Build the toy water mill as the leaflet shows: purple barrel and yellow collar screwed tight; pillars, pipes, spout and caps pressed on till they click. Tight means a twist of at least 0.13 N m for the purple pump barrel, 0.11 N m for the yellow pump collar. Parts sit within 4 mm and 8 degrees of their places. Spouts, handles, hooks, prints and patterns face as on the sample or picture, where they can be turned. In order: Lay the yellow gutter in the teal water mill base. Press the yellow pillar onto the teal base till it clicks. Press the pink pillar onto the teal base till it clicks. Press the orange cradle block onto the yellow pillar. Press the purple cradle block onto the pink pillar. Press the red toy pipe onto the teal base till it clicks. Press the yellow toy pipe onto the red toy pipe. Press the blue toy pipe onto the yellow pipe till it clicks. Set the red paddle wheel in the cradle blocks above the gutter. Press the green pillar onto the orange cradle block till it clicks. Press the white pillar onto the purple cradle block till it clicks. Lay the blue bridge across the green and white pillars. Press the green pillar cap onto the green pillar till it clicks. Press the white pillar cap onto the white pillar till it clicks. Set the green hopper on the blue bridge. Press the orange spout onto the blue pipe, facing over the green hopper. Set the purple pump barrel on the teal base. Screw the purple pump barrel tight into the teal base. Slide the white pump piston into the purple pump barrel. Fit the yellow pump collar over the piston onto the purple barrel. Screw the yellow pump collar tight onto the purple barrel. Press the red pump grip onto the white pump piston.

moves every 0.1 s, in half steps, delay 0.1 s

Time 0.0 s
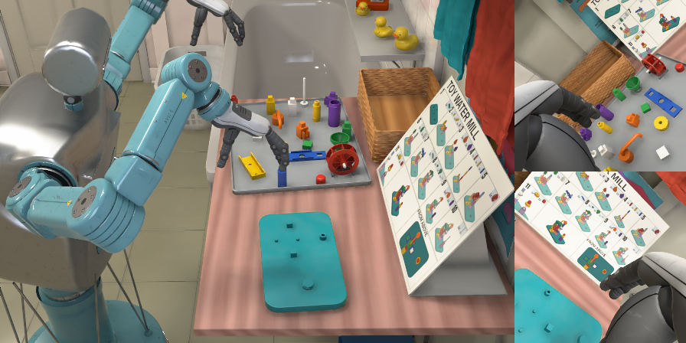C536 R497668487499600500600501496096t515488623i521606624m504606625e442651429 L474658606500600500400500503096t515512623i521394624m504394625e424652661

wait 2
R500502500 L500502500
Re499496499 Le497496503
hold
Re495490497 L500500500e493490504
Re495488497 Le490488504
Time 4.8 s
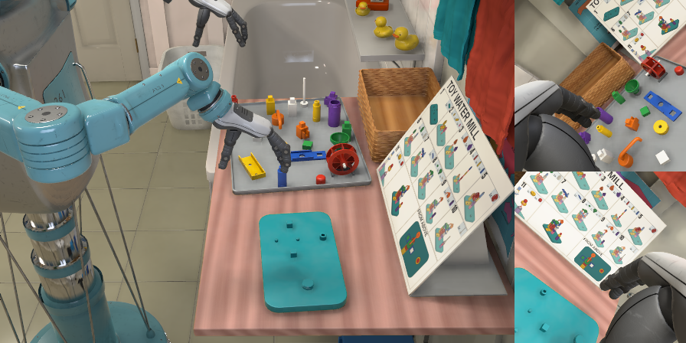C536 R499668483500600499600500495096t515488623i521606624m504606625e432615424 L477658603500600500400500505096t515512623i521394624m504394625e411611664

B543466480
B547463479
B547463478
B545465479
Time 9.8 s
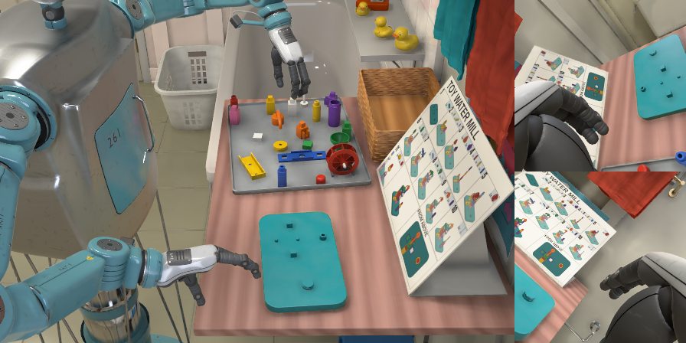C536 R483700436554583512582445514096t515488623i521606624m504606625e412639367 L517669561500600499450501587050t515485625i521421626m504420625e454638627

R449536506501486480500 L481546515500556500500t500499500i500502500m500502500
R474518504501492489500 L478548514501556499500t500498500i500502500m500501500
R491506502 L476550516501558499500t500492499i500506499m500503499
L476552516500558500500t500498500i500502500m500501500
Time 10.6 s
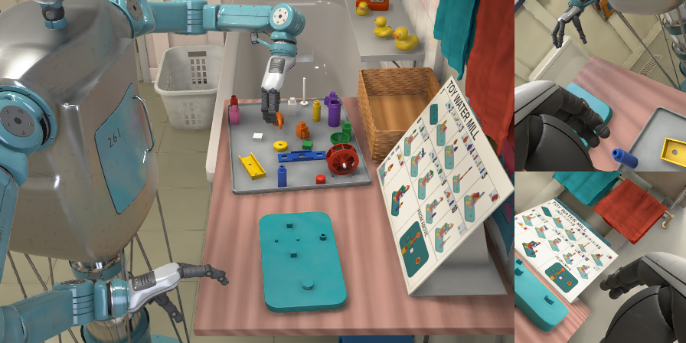C536 R472708437564574519571433521096t515488623i521606624m504606625e408644368 L508690567500600499530500595040t515480624i521426625m504426625e457649622

L468558515501558501500
L467560514501556499500
L464564514500556500500
L463564512500556500500
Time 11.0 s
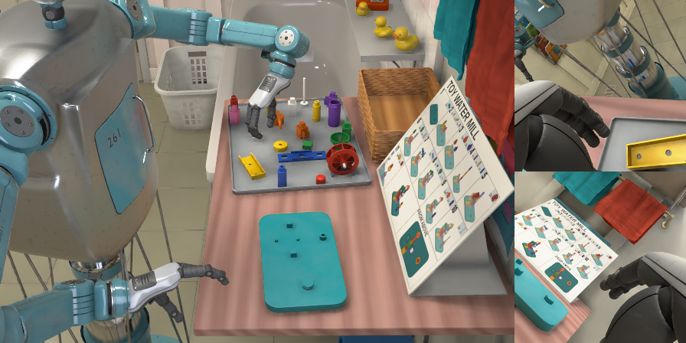C536 R472708437564574519571433521096t515488623i521606624m504606625e408644368 L501703570500600500566500575041t515481624i521425625m504426625e459654619

L464562514500554500500
L470554511501546499500
L475542509501536499500
L487522504500520500500
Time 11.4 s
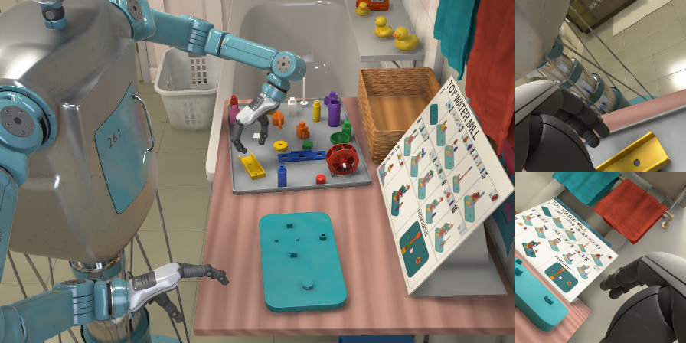C536 R472708437564574518571433521096t515488623i521606624m504606625e408644368 L494715573500600500589500545041t515481624i521425625m504426625e459659616

L496506501
L500500500
hold
hold
L500514500
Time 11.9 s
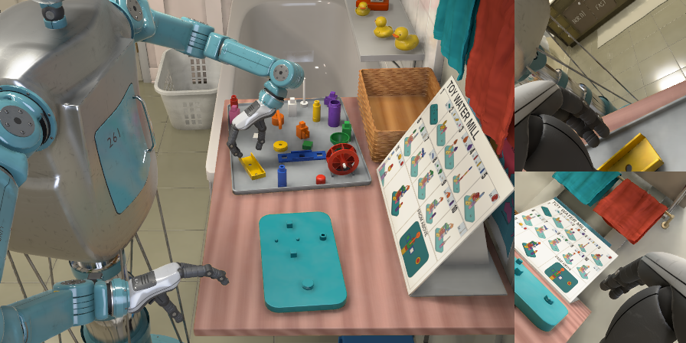C536 R472708437564574518571433521096t515488623i521606624m504606625e408644368 L492718573500600500593500537041t515481624i521425625m504426625e458659615

L500528497
L500536497
L500534500
L500530500
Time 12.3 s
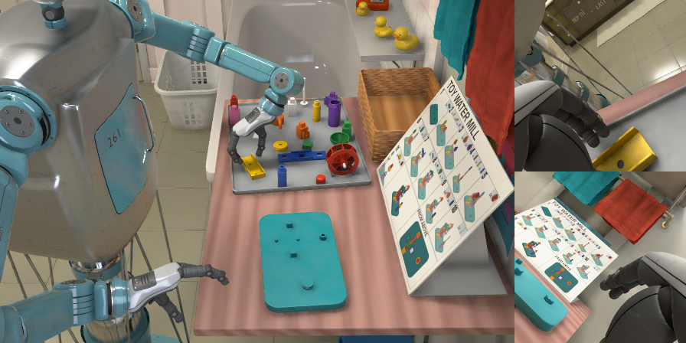C536 R472708437564574519571433521096t515488623i521606624m504606625e408644368 L492725573500600500593500537041t515481624i521425625m504426625e458662614

L500522500
L500512500
hold
hold
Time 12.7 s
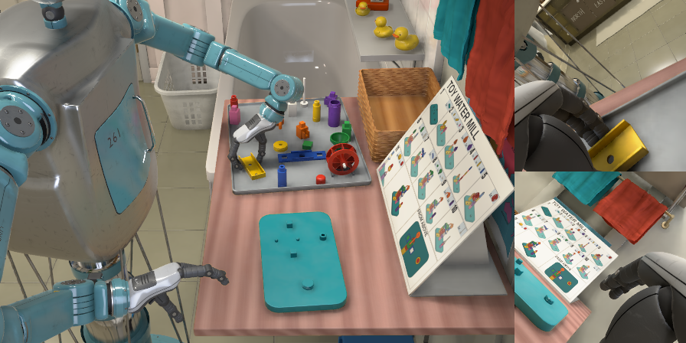C536 R472708437564574519571433521096t515488623i521606624m504606625e408644368 L492728573500600500593500537041t515481624i521425625m504426625e458663613

Lt500497500i500502500m500503500
Lt500495500i500504500m500505500
Li500504500m500505500
Lt500501500i500504500m500501500
Lt500498500i500501500m500501500
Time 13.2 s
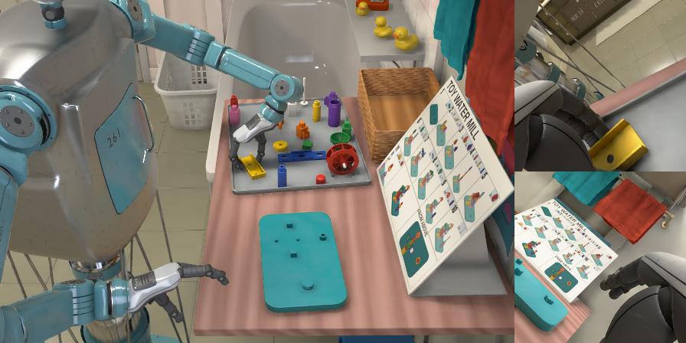C536 R472708437564574519571433521096t515488623i521606624m504606625e408644368 L492728573500600500593500537036t515479624i521428625m504429626e458663613

Lt500490498i500505499m500503499
Lt501482496i500508498m500505498
Lt501481496i500510498m500507498
L500496500500498500500i499511498
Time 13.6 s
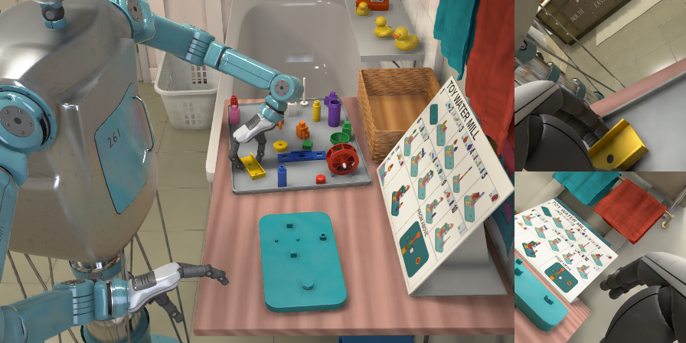C536 R472708437564574519571433521096t515488623i521606624m504606625e408644368 L492728573500600500593500537033t515477624i521429625m504429625e458663613

L499476496m500508498
L498454483500492500500
L494446446500476500500i500511497
L490452405500460500500
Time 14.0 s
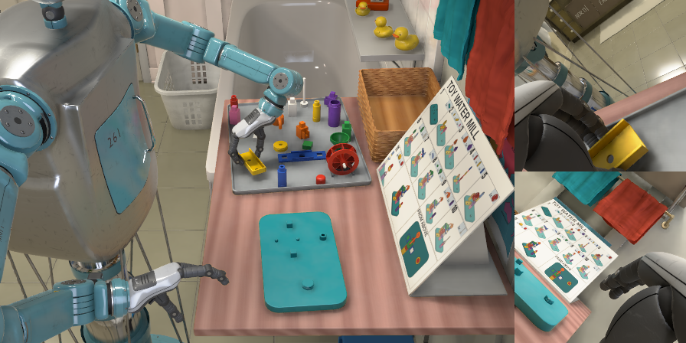C536 R472708437564574518571433521096t515488623i521606624m504606625e408644368 L492721570500600500591500542033t515477624i520429625m504430625e458662614

L491464379500450500500
L497476371500444500500
L504486370499442501500
L513492370499442501500
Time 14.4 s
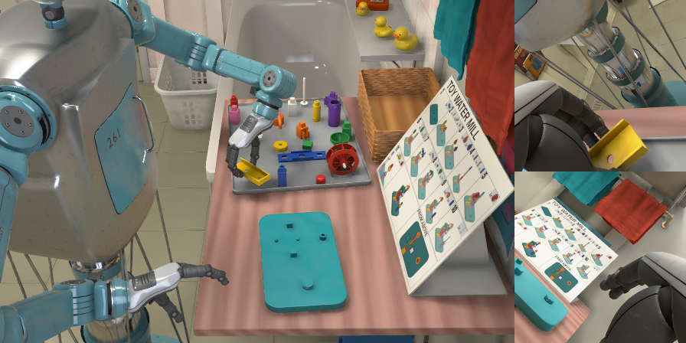C536 R472708437564574518571433521096t515488623i521606624m504606625e408644368 L491714542500600501566499575033t515477624i521430625m504430625e460669607

L524496371499442499500
L533498371499442499500
L541502375499442499500
L548508379499442499500
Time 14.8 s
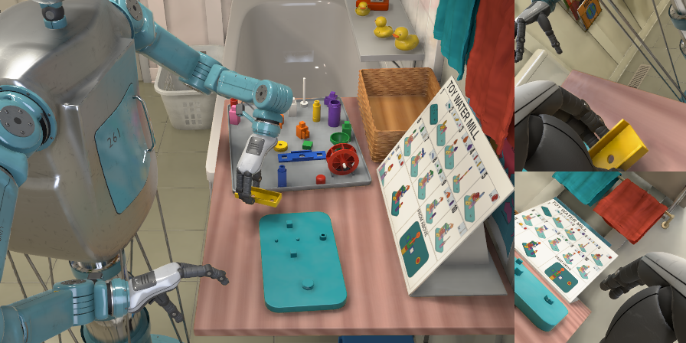C536 R472708437564574518571433521096t515488623i521606624m504606625e408644368 L496714519500600501535499594033t515477624i521430625m504430625e463675596

L550516394499448499500
L547520409499456499500
L536524435499470499500
L525526462499482499500
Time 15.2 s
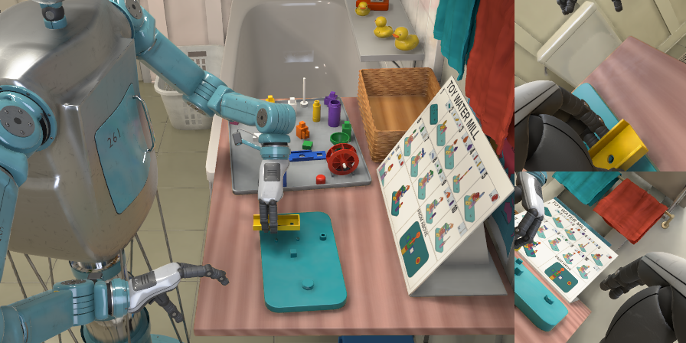C536 R472708437564574518571433521096t515488623i521606624m504606625e408644368 L506717496499600500499500600033t515477624i521430625m504430625e467682577

R500500500 L512518484500490497500
hold
L500502500
hold
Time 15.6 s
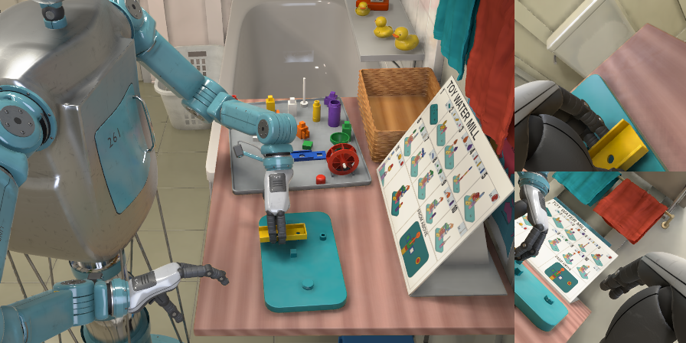C536 R472708437564574519571433521096t515488623i521606624m504606625e408644368 L508720494500600500494500600033t515477624i521430625m504430625e467683575

hold
hold
L499510501500504500500
L500520503499506499500
L500518503
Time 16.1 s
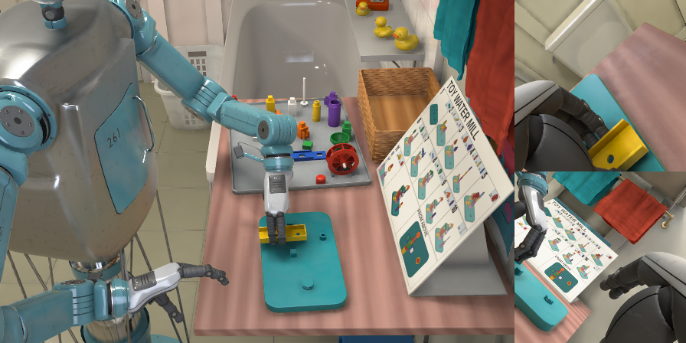C536 R472708437564574518571433521096t515488623i521606624m504606625e408644368 L507721494501600500496500600033t515477624i521430625m504430625e467683575

L499512501
L500508500
L500506500
hold
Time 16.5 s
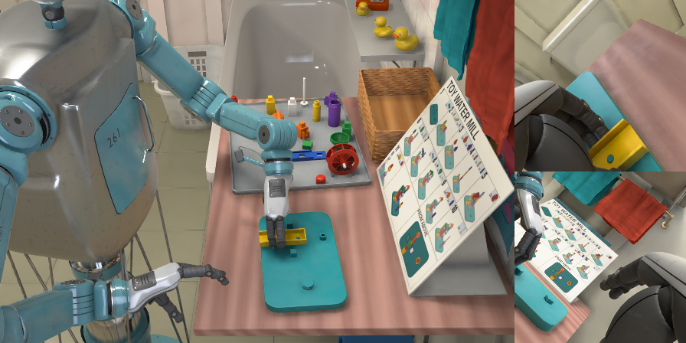C536 R472708437564574518571433521096t515488623i521606624m504606625e408644368 L507724495501600500497500600033t515477624i521430625m504430625e466683575

hold
hold
L500502500
L500504500
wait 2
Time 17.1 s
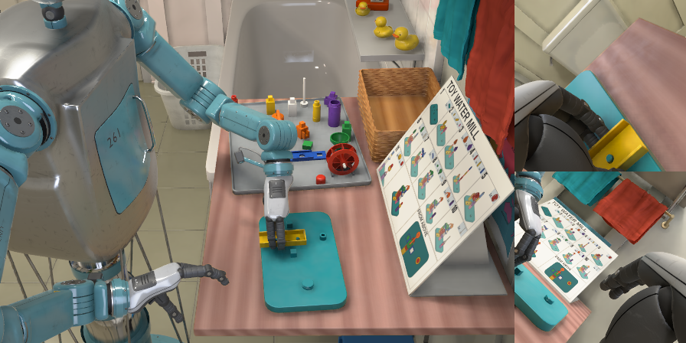C536 R472708437564574519571433521096t515488623i521606624m504606625e408644368 L507724495501600500497500600033t515477624i521430625m504430625e466683575

Lt501486497i500508499m500505499
L500500500501500501500t500495499i500503499m500502499
Lt500501500i500499500m500499500
L500500500500500500500t500501500i500499500m500499500
L500498500t500502500i500498500m500498500
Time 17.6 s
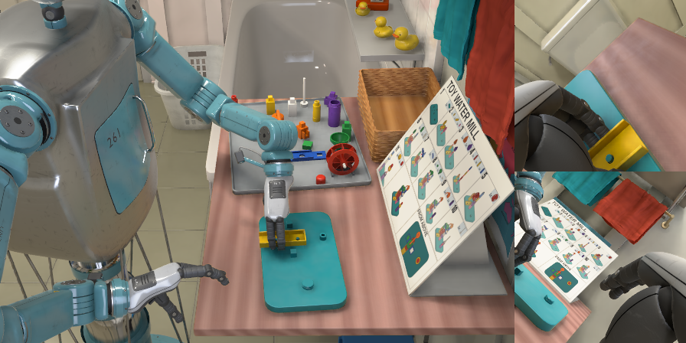C536 R472708437564574519571433521096t515488623i521606624m504606625e408644368 L507724495500600500497500600036t515479624i521429625m504429625e466683575

L501492501t500502500i500498500m500498500
L501474507500498500500t500503500i500497500m500496500
L500456521500494500500
L500448559500480500500
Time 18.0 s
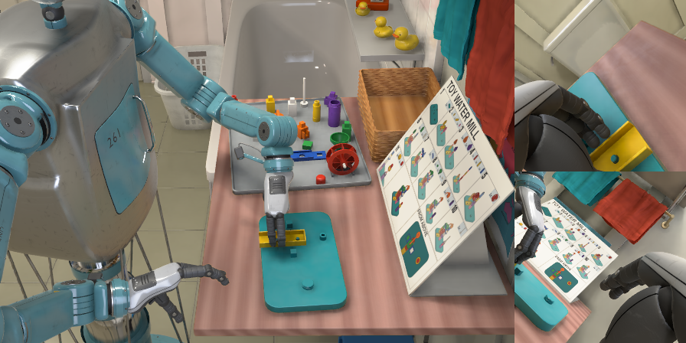C536 R472708437564574519571433521096t515488623i521606624m504606625e408644368 L508721496501600500496500600041t515481624i521426625m504425626e467683576

L500450599500468500500
L499458625499462501500
L500468632499460501500
L500478635500458500500i500499500e432466601
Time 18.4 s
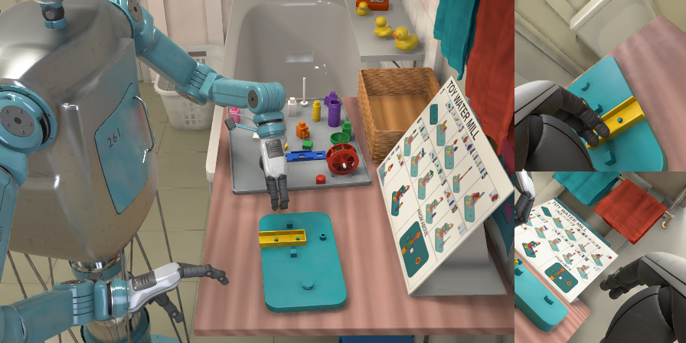C536 R472708437564574519571433521096t515488623i521606624m504606625e408644368 L507711517501600499473501596043t515482624i521425625m504424626e461680592

L500484635501458501500e427458595
L500488635501458501500e426446591
L501488636501456501500e425436584
L501490636501456501500e422434572
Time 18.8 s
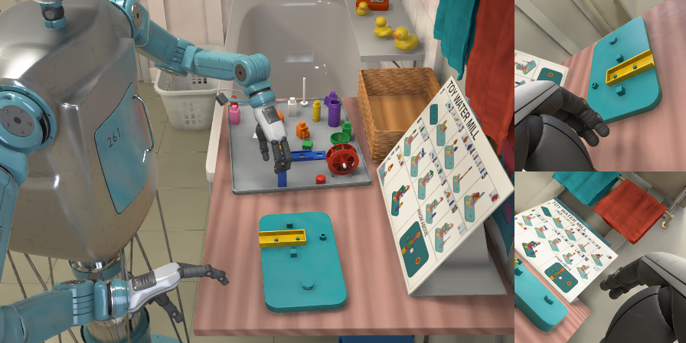C536 R472708437564574519571433521096t515488623i521606624m504606625e408643368 L507707545501600499445501583044t515483624i521424625m504424626e446671613

L500494635500458500500e422438557
L501496636501458499500e421454538
L501498636503458500500e423476518
L500500637501456501500
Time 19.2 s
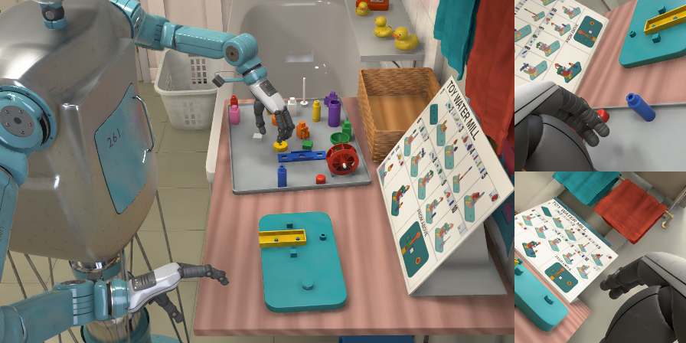C536 R472708437564574519571433521096t515488623i521606624m504606625e408644368 L508706574501600500422501563044t515483624i521424625m504424626e429658625

L499502640501456501500
L499504640501456501500
L500506637501456501500
L500510637501456501500
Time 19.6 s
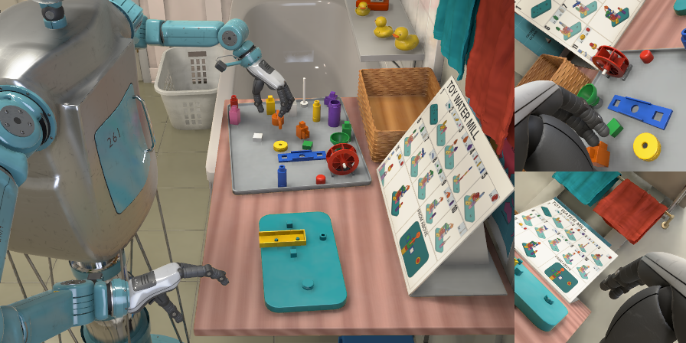C536 R472708437564574519571433521096t515488623i521606624m504606625e408644368 L508705603500600499406501535044t515483624i521424625m504424626e416657625

L498512636501456501500
L498516623501460501500
L498518606501466501500
L498518579501474501500
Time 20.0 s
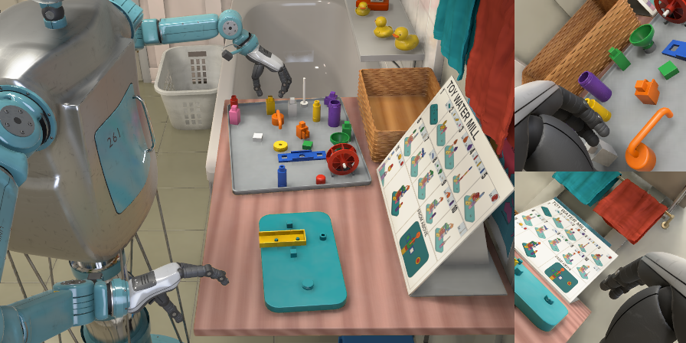C536 R472708437564574519571433521096t515488623i521606624m504606625e408644368 L507708629500600499400500506044t515483624i521424625m504424626e412659624

L500516554501482499500
L500510527
hold
L499502501501500501500
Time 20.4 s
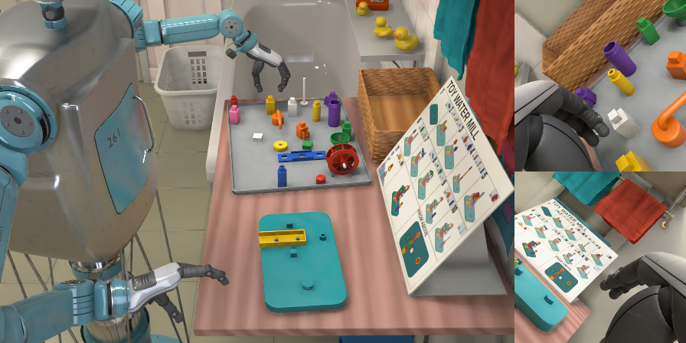C536 R472708437564574519571433521096t515488623i521606624m504606625e408644368 L507710639501600500400501496044t515483624i521424625m504424626e414660623

hold
hold
Le502512493
Le507540475
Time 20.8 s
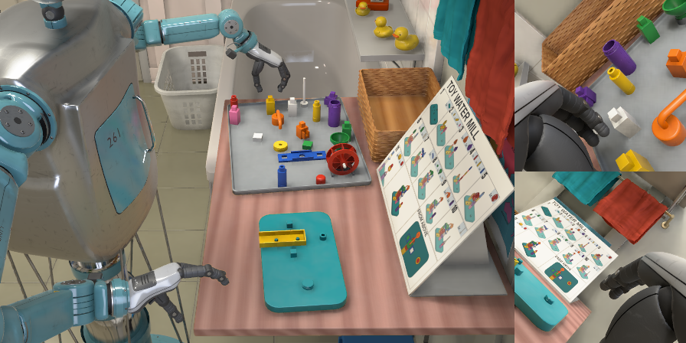C536 R472708437564574518571433521096t515488623i521606624m504606625e408644368 L507710640500600500400500496044t515483624i521424625m504424626e414659623

Le515560460
Le522566453
Le528562451
Le535558450
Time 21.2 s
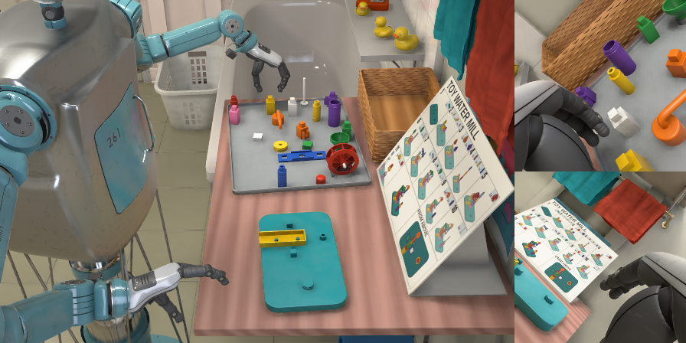C536 R472708437564574519571433521096t515488623i521606624m504606625e408644368 L507710639500600500400500496044t515483624i521424625m504424626e416670616

Le541552447
Le547546447
Le547538450
Le533524468
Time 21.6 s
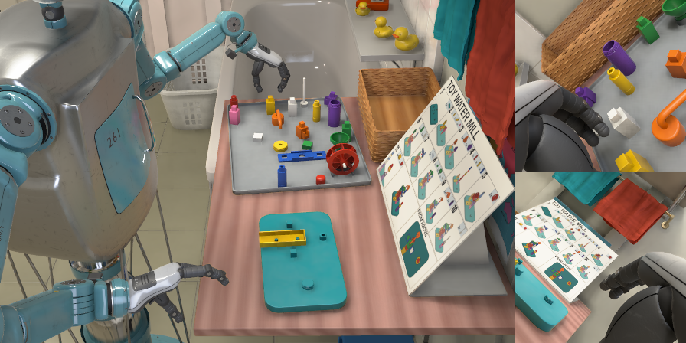C536 R472708437564574518571433521096t515488623i521606624m504606625e408643368 L507710639500600500400500496044t515483624i521424625m504424626e425681605

hold
hold
L500502500t500499500m500501500
L501518499500498500500t500495500i500505500m500505500
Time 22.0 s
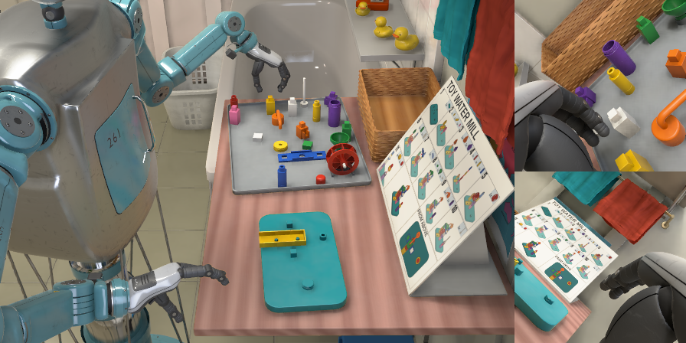C536 R472708437564574518571433521096t515488623i521606624m504606625e408644368 L507710639500600500400500496044t515483624i521424625m504424626e429684601

L501534499500496500500
L500544500500496500500t500497500i500501500m500501500
L500544500t501491498i500505499m500503499
L500538500t500498500i500501500m500502500
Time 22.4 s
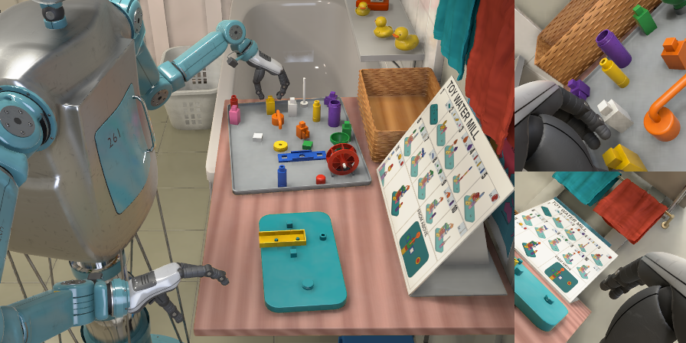C536 R472708437564574519571433521096t515488623i521606624m504606625e408644368 L507718639500600500400500493034t515477624i521428625m504428625e428686598

L500528500t500494499i500505499m500504499
L500516500t499503501i500499501m500499500
Lm500499500
hold
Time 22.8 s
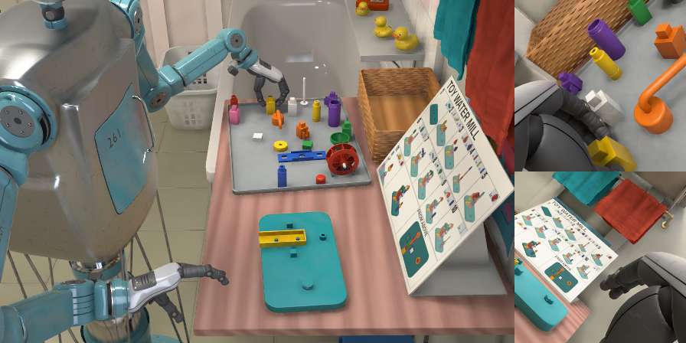C536 R472708437564574519571433521096t515488623i521606624m504606625e408644368 L507722639500600500400500493029t515475624i521430625m504430625e428686598

Lt500502500i500499500
hold
Lt500494500i500506500m500505500
Lt500495500
Lt500495500i500506500m500505500
Lt500495500i500507500m500505500
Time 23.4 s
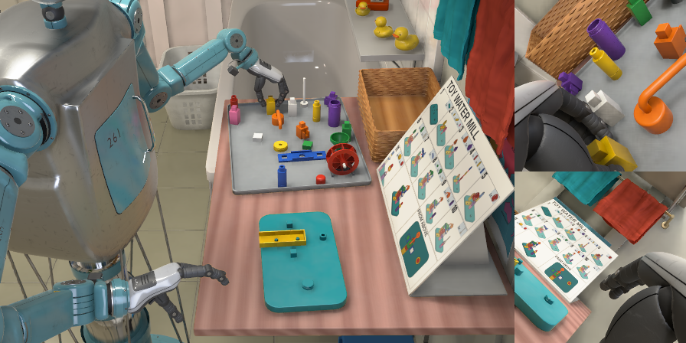C536 R472708437564574519571433521096t515488623i521606624m504606625e408644368 L507722639500600500400500493024t515473624i521434626m504434625e428687597

Lt501500500i500505500m500505500
Lt500499499i500503499m500501500
Lt501488496i499507497m500502498
Lt502476492i499513495m500504497
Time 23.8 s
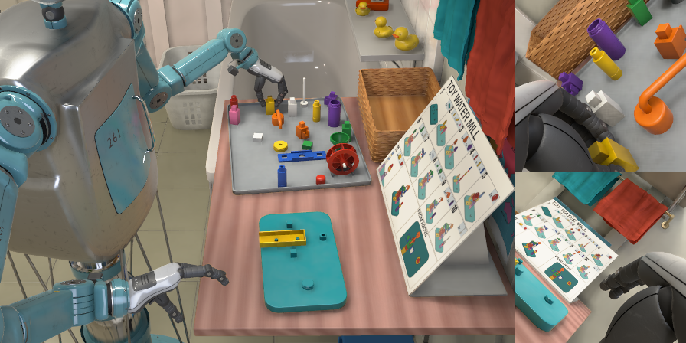C536 R472708437564574519571433521096t515488623i521606624m504606625e408644368 L507722639500600500400500493022t515474625i521437626m504436626e428687597

Lt503471490i499517494m501508497
Li499518493
L499486499t503474491
L499462496
